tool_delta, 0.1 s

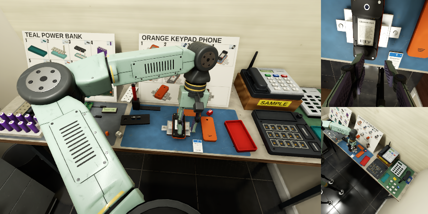R 93 444 342, -7 97 -23, 100 8 2, 36. Base. Head 4 45. Camera 1320, 0 71 70, 100 0 0

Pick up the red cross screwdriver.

R527459472496506492500 B500500500 E499500
